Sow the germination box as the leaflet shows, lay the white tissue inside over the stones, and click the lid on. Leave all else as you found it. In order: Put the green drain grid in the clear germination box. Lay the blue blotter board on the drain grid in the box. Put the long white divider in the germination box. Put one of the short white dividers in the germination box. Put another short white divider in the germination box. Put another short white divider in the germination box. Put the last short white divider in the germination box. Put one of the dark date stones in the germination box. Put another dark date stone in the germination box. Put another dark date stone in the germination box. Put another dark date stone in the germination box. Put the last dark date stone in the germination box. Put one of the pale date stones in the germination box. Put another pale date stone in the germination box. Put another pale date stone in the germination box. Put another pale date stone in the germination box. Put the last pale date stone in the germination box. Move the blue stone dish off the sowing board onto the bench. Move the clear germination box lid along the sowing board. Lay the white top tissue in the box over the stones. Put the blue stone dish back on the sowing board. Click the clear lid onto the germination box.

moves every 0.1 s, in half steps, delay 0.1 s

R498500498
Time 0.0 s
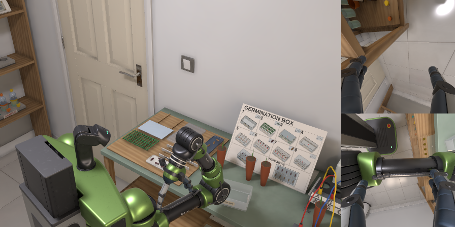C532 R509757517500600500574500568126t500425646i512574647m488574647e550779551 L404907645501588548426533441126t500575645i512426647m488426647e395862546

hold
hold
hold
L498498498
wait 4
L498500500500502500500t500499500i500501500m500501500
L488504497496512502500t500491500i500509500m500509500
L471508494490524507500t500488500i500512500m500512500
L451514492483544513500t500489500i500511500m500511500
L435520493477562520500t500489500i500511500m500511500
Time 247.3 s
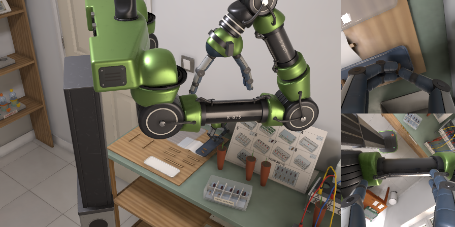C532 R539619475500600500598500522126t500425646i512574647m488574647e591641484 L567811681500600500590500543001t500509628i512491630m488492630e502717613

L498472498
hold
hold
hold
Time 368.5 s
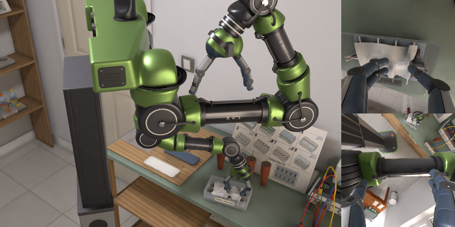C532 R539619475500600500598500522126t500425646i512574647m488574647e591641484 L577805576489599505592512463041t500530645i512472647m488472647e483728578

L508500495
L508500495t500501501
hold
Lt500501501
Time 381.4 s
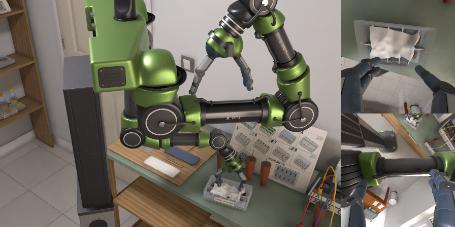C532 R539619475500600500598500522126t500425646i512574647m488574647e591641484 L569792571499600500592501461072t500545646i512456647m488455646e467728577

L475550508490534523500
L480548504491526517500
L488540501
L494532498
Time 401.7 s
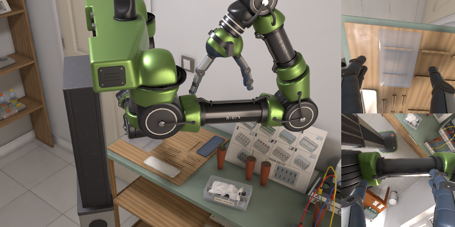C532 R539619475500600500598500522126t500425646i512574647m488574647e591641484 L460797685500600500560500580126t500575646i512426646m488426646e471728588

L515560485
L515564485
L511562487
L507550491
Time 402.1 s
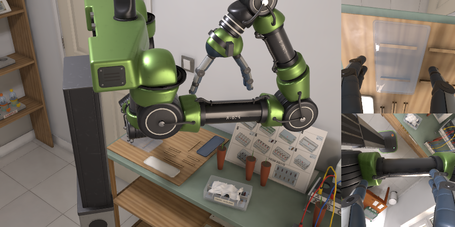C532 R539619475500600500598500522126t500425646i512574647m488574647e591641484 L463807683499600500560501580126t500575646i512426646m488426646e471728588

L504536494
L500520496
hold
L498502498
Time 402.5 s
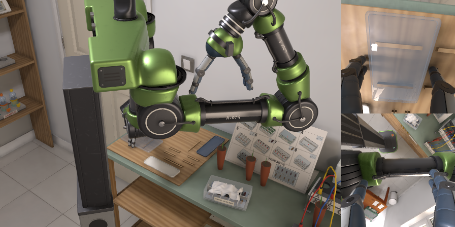C532 R539619475500600500598500522126t500425646i512574647m488574647e591641484 L463812683499600500560501580126t500575646i512426646m488426646e471728589

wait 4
L498500498
hold
hold
Lt500491499i500506500m500505500
Lt500490500
Lt500492500i500505500m500505500
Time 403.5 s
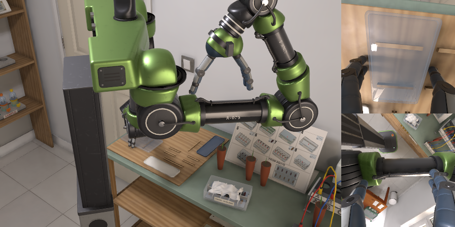C532 R539619475500600500598500522126t500425646i512574647m488574647e591641484 L463812683500600500560500580126t500572646i512429647m488429647e471728589

Lt500501500i500501500
L498500500t500494502i500506502m500506502
Lt500486503i500512503m500511503
Lt500479504i500515504m500514504
hold
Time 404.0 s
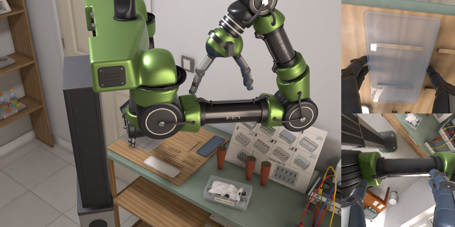C532 R539619475500600500598500522126t500425646i512574647m488574647e591641484 L463812683500600500560500580119t500568646i512431646m488431647e471728589

Lt500481503i500516503m500515503
Lm500516503
L498494498
L500480498
L502456494500502502500
L507428487500508502500
L525422460500530500500
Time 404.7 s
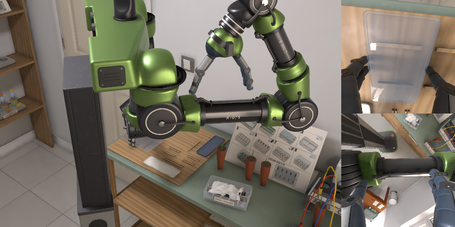C532 R539619475500600500598500522126t500425646i512574647m488574647e591641484 L463809683499600500561501580118t500567645i512432646m488432647e471728588

L552438424498560500500
L574460392498586498500
L586474373498602498500
L592480367498608498500
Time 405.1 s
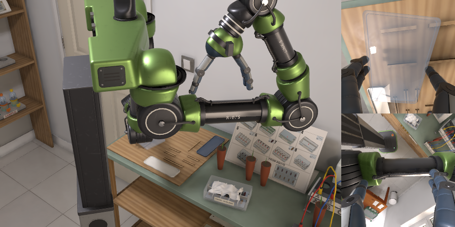C532 R539619475500600500598500522126t500425646i512574647m488574647e591641484 L470799673498600500579502561118t500567645i512432646m488432647e474728579

L594484364498610498500
L594486364498610498500
L592486365498610496500
L592486365496610496500
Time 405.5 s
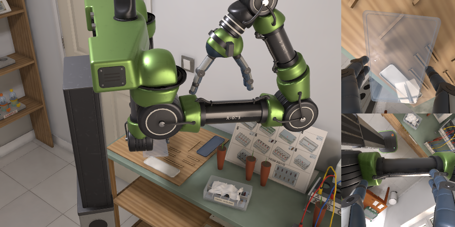C532 R539619475500600500598500522126t500425646i512574647m488574647e591641484 L486796651498600501600502504118t500567645i512432646m488432647e475728565

L592484365496610498500
L596486366496608498500
L598486368496606498500
L604490372496604498500
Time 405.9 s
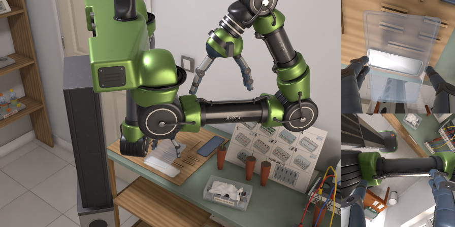C532 R539619475500600500598500522126t500425646i512574647m488574647e591641484 L503793627498600501579502438118t500567645i512432646m488432647e466725554

L613492377496598496500
L621494384498590496500
L628498392498582496500
L637500399498574498500
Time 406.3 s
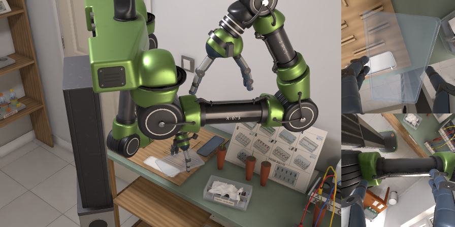C532 R539619475500600500598500522126t500425646i512574647m488574647e591641484 L520792609498600501541501409118t500567645i512432646m488432647e459725559

L641504407496568498500
L648504412496562498500
L650506414496558498500
L648504418496556498500
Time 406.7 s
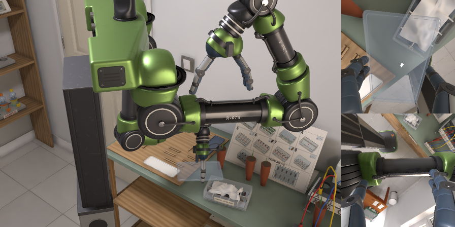C532 R539619475500600500598500522126t500425646i512574647m488574647e591641484 L542792594498600501501501400118t500567645i512432646m488432647e465728573

L640504421498552498500
L623502432498546498500
L596502446498536498500
L563500463498524498500
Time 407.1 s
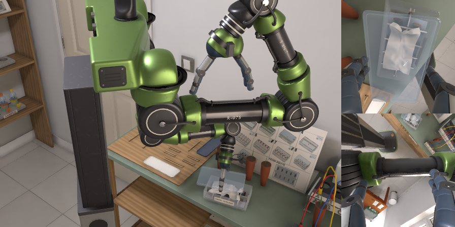C532 R539619475500600500598500522126t500425646i512574647m488574647e591641484 L566793581499600501471500404118t500567645i512432646m488432647e487728580

L533500481
hold
hold
L498498500
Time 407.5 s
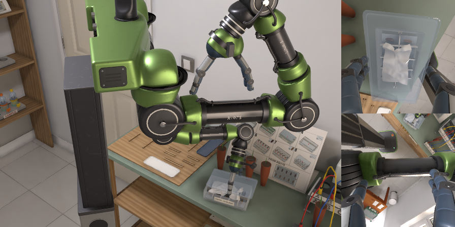C532 R539619475500600500598500522126t500425646i512574647m488574647e591641484 L574794576499600500461500408118t500567645i512432646m488432647e496726581

hold
hold
hold
hold
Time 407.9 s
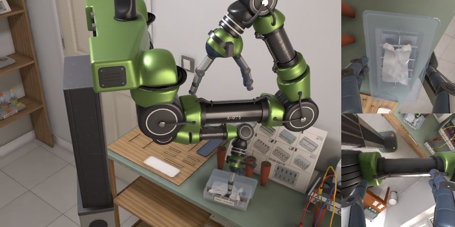C532 R539619475500600500598500522126t500425646i512574647m488574647e591641484 L574794577499600500461500408118t500567645i512432646m488432647e496726581

L498498502
hold
hold
hold
L486510505
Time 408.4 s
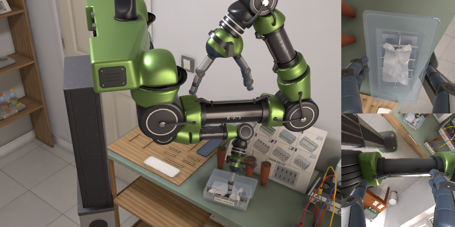C532 R539619475500600500598500522126t500425646i512574647m488574647e591641484 L574794577499600500461500408118t500567645i512432646m488432647e496726581

L475522508
L467534511
L469536510
L477532508502500498500
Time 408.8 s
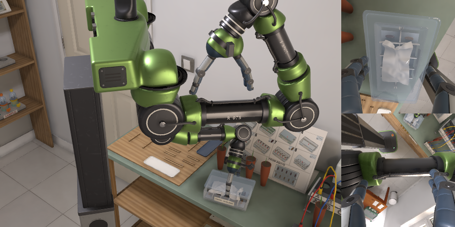C532 R539619475500600500598500522126t500425646i512574647m488574647e591641484 L571797578499600500461500408118t500567645i512432646m488432647e494726581

L488526503
L494520500
L498514498500500500500
L498508500
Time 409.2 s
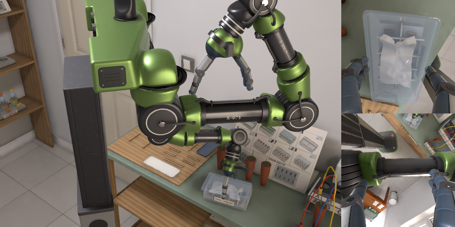C532 R539619475500600500598500522126t500425646i512574647m488574647e591641484 L569802579500600501462501408118t500567645i512432646m488432647e492727581

hold
L498506500
hold
hold
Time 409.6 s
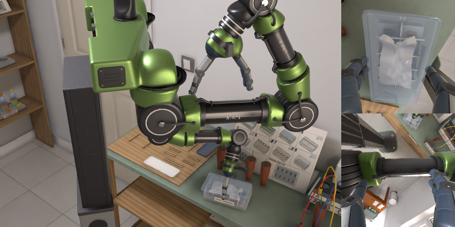C532 R539619475500600500598500522126t500425646i512574647m488574647e591641484 L569802579500600500462500408118t500567645i512432646m488432647e493727581

L498498500
L500488500
L506484496
L512480493498500498500
hold
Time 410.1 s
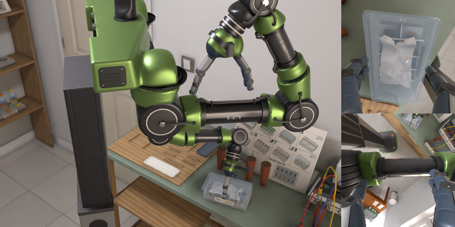C532 R539619475500600500598500522126t500425646i512574647m488574647e591641484 L570800578500600500462500408118t500567645i512432646m488432647e493727581

L504490496
hold
hold
hold
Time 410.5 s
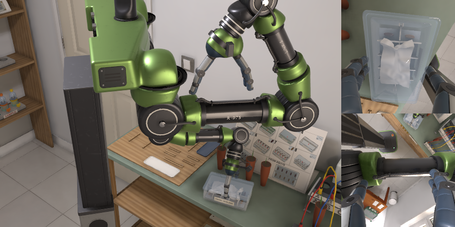C532 R539619475500600500598500522126t500425646i512574647m488574647e591641484 L571799578501600500462500408118t500567645i512432646m488432647e493726581

L498504500
L498510500
L498514500
L498516500
L498514500
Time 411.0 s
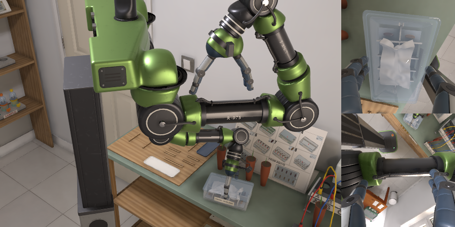C532 R539619475500600500598500522126t500425646i512574647m488574647e591641484 L571801578500600500461500408118t500567645i512432646m488432647e494726581

L498510500
L498506500
hold
hold
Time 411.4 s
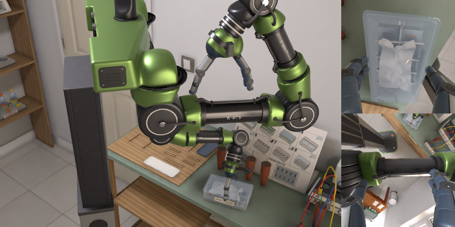C532 R539619475500600500598500522126t500425646i512574647m488574647e591641484 L571803578501600500462500408118t500567645i512432646m488432647e494726581

hold
L498504498t500472503i500523504m500521504
L498510498t500470503i500525504m500523504
L498516500t500469503i500526504
L498520500t500470503m500524504
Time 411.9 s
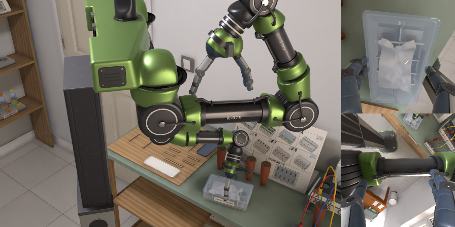C532 R539619475500600500598500522126t500425646i512574647m488574647e591641484 L571803578501600500462500408118t500566645i512432646m488432647e494726581

L498524500
L498526500
L498526500i500525504
hold
